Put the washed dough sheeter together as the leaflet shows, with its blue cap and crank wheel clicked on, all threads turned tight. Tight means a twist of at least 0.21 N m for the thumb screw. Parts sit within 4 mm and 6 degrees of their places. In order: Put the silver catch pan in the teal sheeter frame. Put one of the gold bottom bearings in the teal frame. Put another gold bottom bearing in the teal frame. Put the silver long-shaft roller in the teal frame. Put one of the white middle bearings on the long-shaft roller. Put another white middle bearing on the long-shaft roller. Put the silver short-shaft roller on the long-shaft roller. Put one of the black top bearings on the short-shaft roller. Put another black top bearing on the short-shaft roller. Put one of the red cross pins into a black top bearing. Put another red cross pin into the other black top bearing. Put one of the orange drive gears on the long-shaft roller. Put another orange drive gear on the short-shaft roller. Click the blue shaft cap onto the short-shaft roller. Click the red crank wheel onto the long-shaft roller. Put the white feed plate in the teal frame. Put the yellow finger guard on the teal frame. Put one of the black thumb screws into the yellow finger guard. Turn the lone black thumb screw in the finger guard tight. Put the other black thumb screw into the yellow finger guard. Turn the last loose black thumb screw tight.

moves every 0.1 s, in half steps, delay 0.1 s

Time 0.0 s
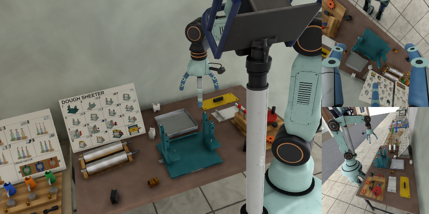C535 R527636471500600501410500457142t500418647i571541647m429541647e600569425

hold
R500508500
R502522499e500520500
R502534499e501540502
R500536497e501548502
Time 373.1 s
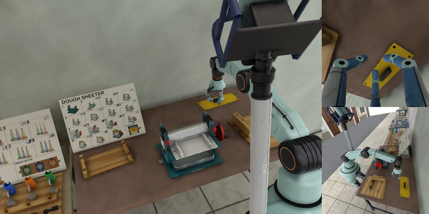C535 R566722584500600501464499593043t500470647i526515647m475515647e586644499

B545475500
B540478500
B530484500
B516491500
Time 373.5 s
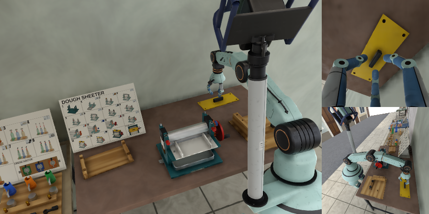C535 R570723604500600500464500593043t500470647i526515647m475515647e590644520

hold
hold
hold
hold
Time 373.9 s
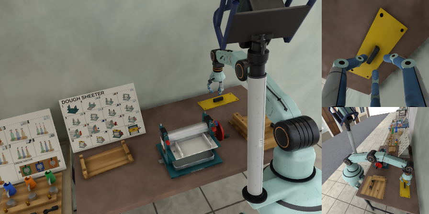C535 R570723608500600500464500593043t500470647i526515647m475515647e591645525

hold
hold
hold
hold
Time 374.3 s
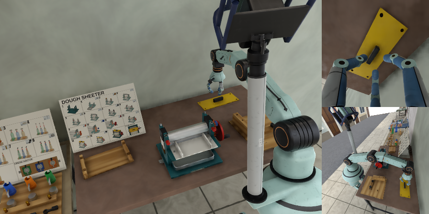C535 R570723608500600500464500593043t500470647i526515647m475515647e591644525

R501500502
R507500503
R513498505500502500500
R512498506
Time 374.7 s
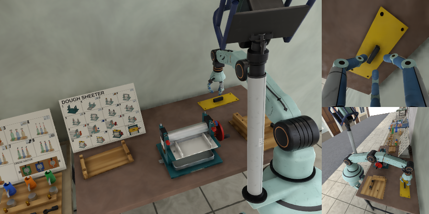C535 R571723608500600500464500593043t500470647i526515647m475515647e591645525

hold
R503500500
hold
R500500500
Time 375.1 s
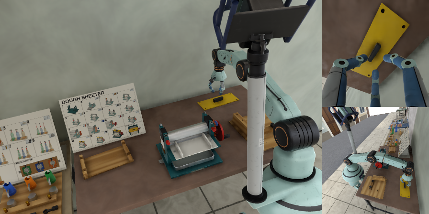C535 R573723609500600500465500594043t500470647i526515647m475515647e592645525

hold
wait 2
R500524500
R499550498
R499558498
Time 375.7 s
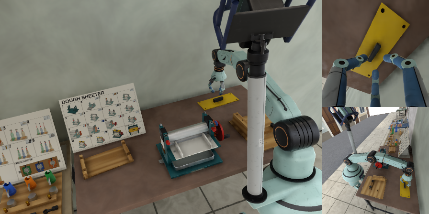C535 R573725609500600500465500594043t500470647i526515647m475515647e592646526

R500554500
R501540502
R500528500
R500514500
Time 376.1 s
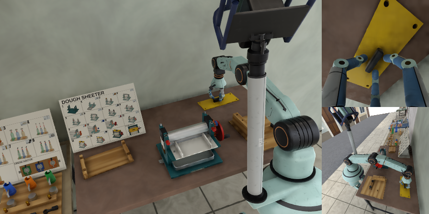C535 R573736609500600500465500594043t500470647i526515647m475515647e591652527

hold
hold
Rt500507500i495497500m506497500
Rt500513500i490494500m511494500
Rt500513500i490494500m511494500
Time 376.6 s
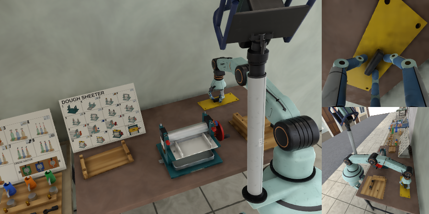C535 R573738609500600500465500594041t500472647i525515647m476514647e591653527

Rt500509500i489494500m510494500
Rt500501499i495497500m501499499
Ri495496499
Rt500511495i492494495m510493494
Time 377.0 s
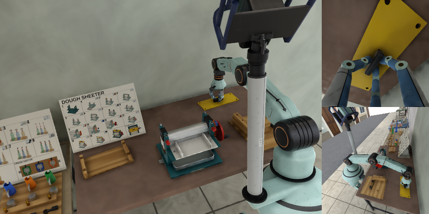C535 R573738609500600500465500594020t500481648i514510648m485510648e591652527

Rt500524489i478486485m525484485
R500500500t500534480i468479472m535478472
Rt500536476i471477471m531477471
Ri474477474m526477474
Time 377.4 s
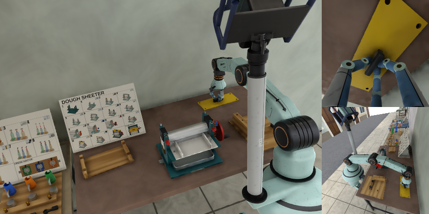C535 R573738609500600500465500594009t500483647i506509644m495509644e591653527

Rt500533478i476477475m524477475
Rt500533479i477477476m523476477
hold
Rt500532479i478477477m521476478
R500494500i479477479m520476479
R500474500t500532480i480477479
R499450498m519476480
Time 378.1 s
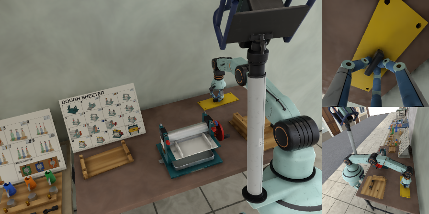C535 R573737609500600500465500594009t500483647i506508644m495508644e591653527

R489428488i481477480
R477412475m518476481
R462418454i482477481m517476482
R450430437497500500500
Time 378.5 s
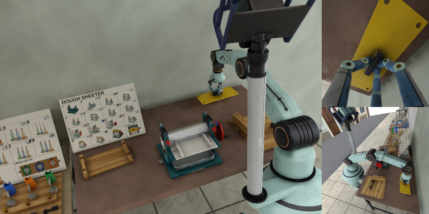C535 R569721605500600501465499594009t500483647i506508644m495508644e590641524

R443442430497502500500i483477482m516476483
R439446428
R436452425t500532480i485477483m514476483
R435456423497500500500m513476484
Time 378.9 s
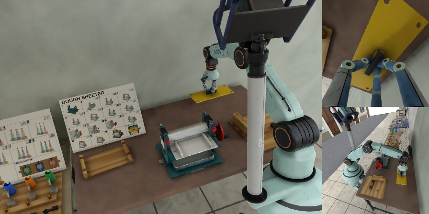C535 R556709590500600500466500594009t500482647i506508644m495508644e586623513

R437458422i486477484
R435460423497502500500m512476485
R435462423t500532480i487477485m511476485
R435464423
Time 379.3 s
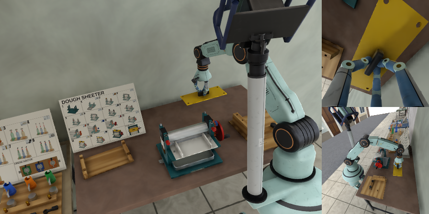C535 R542701573500600499467501594009t500482647i506508644m495508644e581611502

R434466422i488477486m510475486
R434466422
R436466421499502498500
R437468422i489477486m509476487
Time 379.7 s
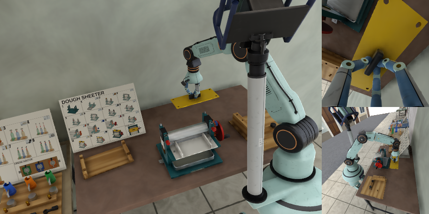C535 R527693556501600499467501594009t500482647i506507644m495507644e577603492

R435470423
R431470421t500532480i490477487m508476488
R433470420
R433470420501502502500
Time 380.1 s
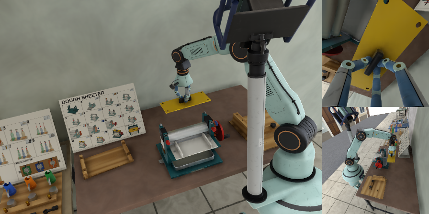C535 R513687539501600499468501595009t500482647i506507644m495507644e574599484

R434472422
R434472422
R438476427
R447480437
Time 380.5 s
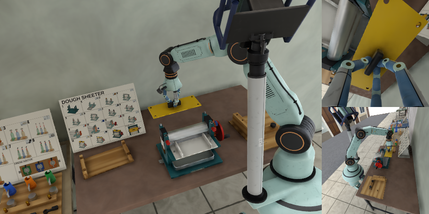C535 R498681522501600500468500595009t500482647i507507644m495507644e569597476

R465484458
R482492478
R491496491
hold
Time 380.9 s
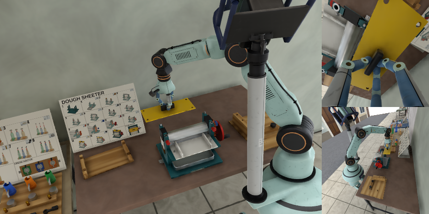C535 R491679514500600500469500595009t500482647i507507644m495507644e566597473

hold
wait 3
Rt500533479i491477488m507477489
hold
hold
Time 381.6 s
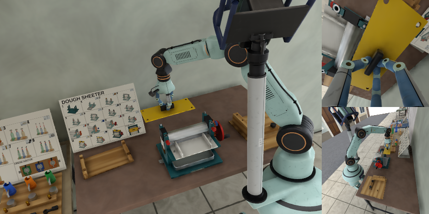C535 R491679514500600500469500595009t500482647i507507644m495507644e566598473

R520502483
R540506466
R547506459499502498500
R545506460
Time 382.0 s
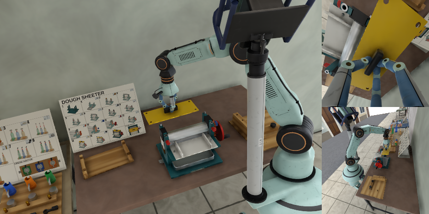C535 R497680509500600500469500595009t500482647i507507644m495507644e569594471

R542508460
R545508460497500500500
R545506460496500498500
R542506462t500532479i492478488m506478490
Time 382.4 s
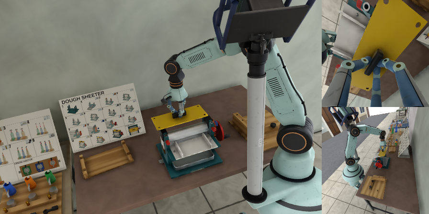C535 R506682500501600499469502595009t500482647i507507644m494507644e578588466

R533510471
R523512481
R510514490t500533478m507477489
R502516496
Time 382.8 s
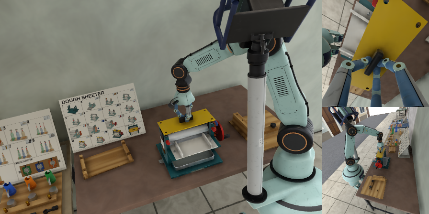C535 R513685494502600498469502595009t500482647i507507644m494507644e583585463

R500516500499500498500
R500514500t500529483i478484480m523483479
R500508500
hold
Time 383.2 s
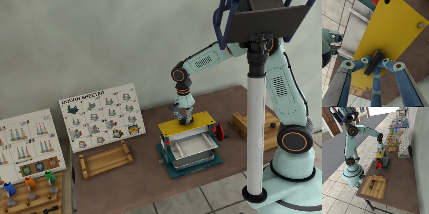C535 R513688494502600498469503595009t500482647i506508644m495508644e582586464

R500504500t500529483i478483480m523482479
Rt500530482i478482479m523481478
Rt500529483i478483480m523483479
Rt500520488i486488487m514488487
R500502500t500502496i504499498m495499498
R500500500t500489500i518507503m481507503
R500498500t500487500i520508504m479508504
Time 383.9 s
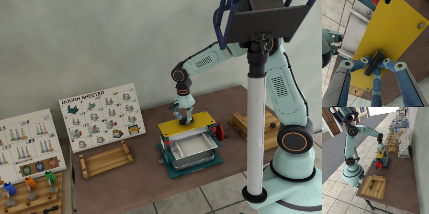C535 R513688494502600497469503595012t500481646i508509643m493509643e582586464

R500496500t500488501i521507504m479507504
R500496500t500496500i508502501m491503501
R500496500i502500500m498500500
R500494500i498499500
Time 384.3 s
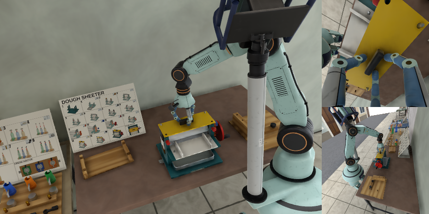C535 R513688494502600498469503595048t500469647i528516647m472516647e582586464

R500492500t500501500m502499500
R500492500
hold
hold
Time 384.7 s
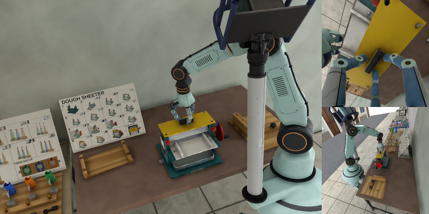C535 R513686494502600498469503595044t500470646i526515647m474515647e583586463

hold
R500474503t500499500i501501500m499501500
R501446504
R514430502500494500500
R531432502498486501500
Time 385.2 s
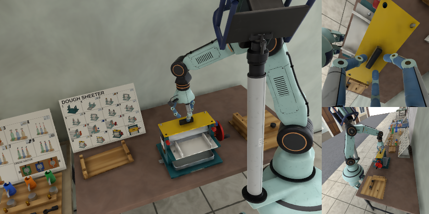C535 R513680495502600498469503595045t500469646i527515647m474516647e585585463

R553458509497476502500
R568492515496468501500
R574512518496464501500
R576520520498464501500
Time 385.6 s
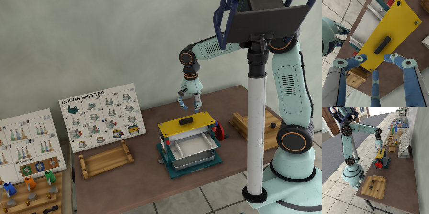C535 R523671497501600496454504588046t500469646i527516647m473516647e595581459

R577526518500464503500
R577530518500464503500
R577532518500464503500
R577534518500462503500
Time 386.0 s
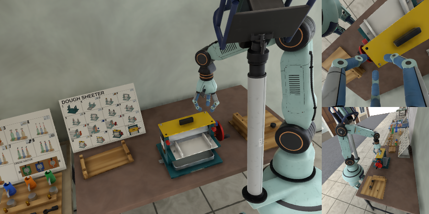C535 R540677501500600495431504572046t500469646i527516647m473516647e603579455

R578536520500462503500
R578538520501464502500
R578540520501464502500
R578542520501464502500
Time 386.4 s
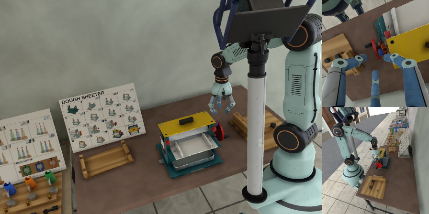C535 R557685505499600494414502550046t500469646i527516647m473516647e608578452

R578542520504464502500
R580542519504464502500
R580544519503464500500
R580546522504464499500
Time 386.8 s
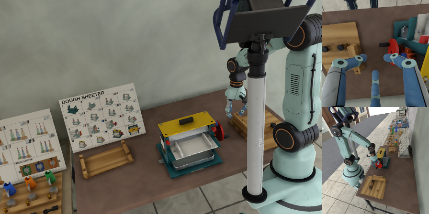C535 R575694509497600495403499525046t500469646i527516647m473516647e608578452

R582548522504464499500
R581548521504464499500
R581548521506464498500
R578548520506464498500
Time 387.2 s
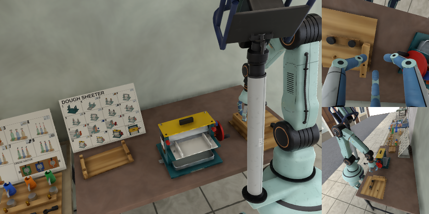C535 R593705514497600497400497498046t500469646i527516647m473516647e607579457

R576546520505466497500
R566540517504470495500
R545528512502480496500
R523516508502488499500
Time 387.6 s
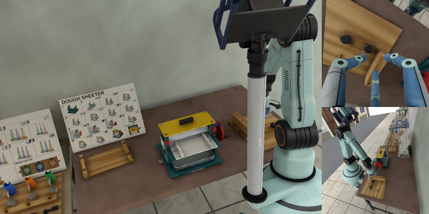C535 R609714518499600499404499473046t500469646i527516647m473516647e608581467

R509508506
hold
R500500500
hold
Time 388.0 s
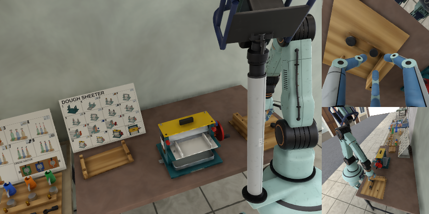C535 R612717519499600500405499468046t500469646i527516647m473516647e609582470

hold
R506524501502498499500
R510548503502496499500
R508556504
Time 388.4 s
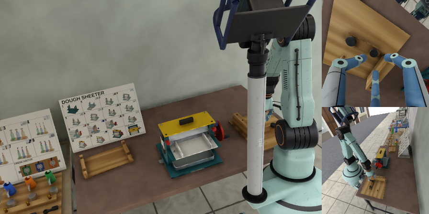C535 R613718519500600500406500467046t500469646i527516647m473516647e609583471

R504552502
R500540500
R499526498
hold
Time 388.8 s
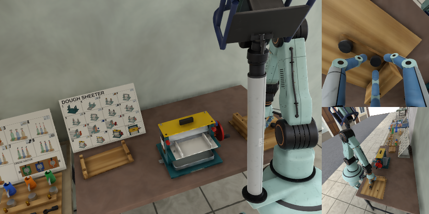C535 R614729520500600500406500466046t500469646i527516647m473516647e609588482

R500504500
hold
hold
Rt500505500i495497500m505497500
hold
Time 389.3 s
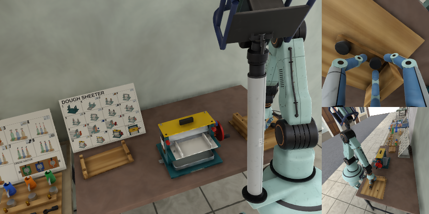C535 R614731520500600500406500466046t500469646i527516647m473516647e609589484

Rt500505500i495497500m505497500
Rt500505500i495497500m505497500
Rt500505500i495497500m505497500
Rt500505500i495497500m505497500
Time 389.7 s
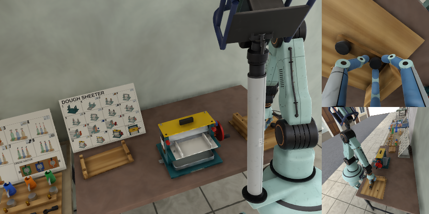C535 R614731520500600500406500466033t500476646i521512647m479513647e609589484

Rt500505500i495497500m505497500
Rt500501500i498499499m502499499
Rt500512494i483490490m517490490
Rt500524486i469482477m530482477
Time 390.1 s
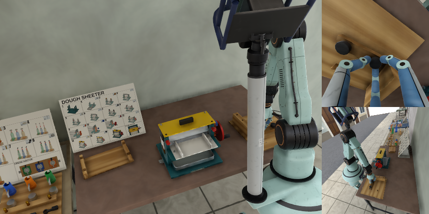C535 R614731520500600500406500466026t500479647i518511648m482511648e609589484

Rt500532479i462478467m538478467
Rt500530480m537479468
Ri463479468m537479469
Rt500529482
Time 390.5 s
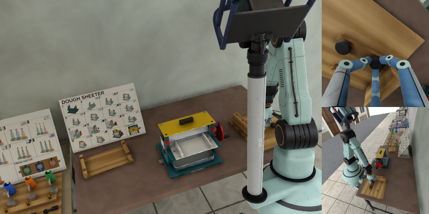C535 R614731520500600500406500466022t500482645i517510646m484510646e609589484

hold
R500496500
R500476500
R497450500500498500500
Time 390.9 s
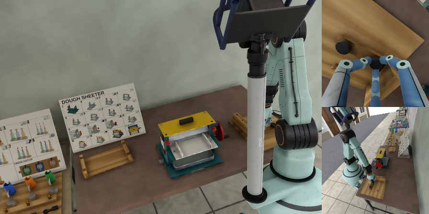C535 R614730520500600500406500466022t500482645i517510646m484510646e609589484

R484428502498490501500
R469420505498482501500
R453428507498472501500
R445442505498466501500
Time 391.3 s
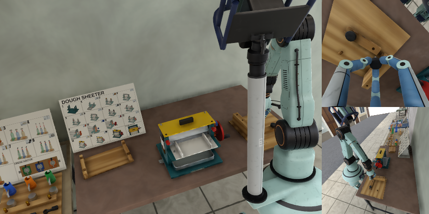C535 R610717520500600500409500460022t500482645i517510646m484510646e608583470

R441452503498464504500
R440458502498464504500
R440464499497464502500
R442466495497464502500
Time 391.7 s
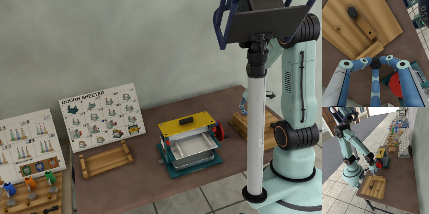C535 R596704520499600499425498434022t500482645i517510646m484510646e607580461

R444466494500464503500
R443468489500464503500
R442468488500466503500
R443470486500466503500
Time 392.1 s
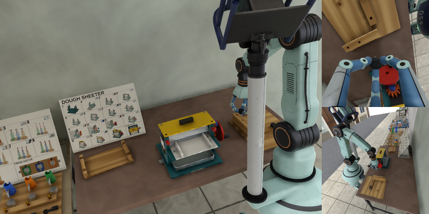C535 R583697518499600498445497416022t500482645i517510646m484510646e606579457

R447470484500464503500
R447470481498464501500
R449472480498464501500
R449472477500464503500
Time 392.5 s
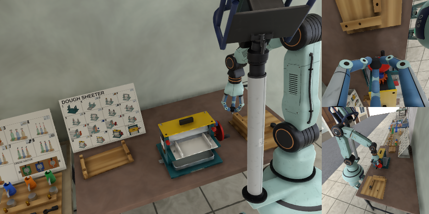C535 R571690515499600497470497405022t500482645i517510646m484510646e607578454

R450472475500466503500
R453474472500466500500
R455476471500464500500
R456474470501464502500
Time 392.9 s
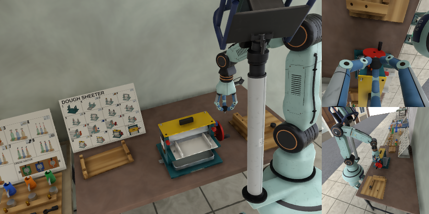C535 R560684509500600497496497400022t500482645i517510646m484510646e608578452

R458474469501464502500
R460476465501464502500
R462480464501464502500
R464484464500466500500
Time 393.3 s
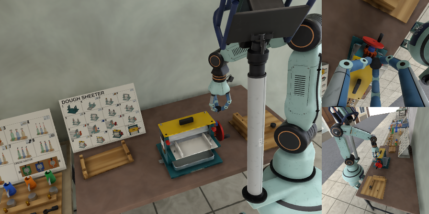C535 R551679501500600499524499403022t500482645i517510646m484510646e609578450

R468496466500468500500
R473506470501474502500
R485508479501482502500
R492506489500490500500
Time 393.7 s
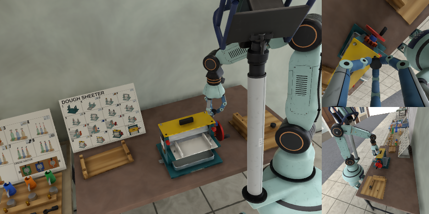C535 R545678494500600500545500410022t500482645i517510646m484510646e610578450

R497502495
R499500498498498501500t500528483i462479468
R500500500
hold
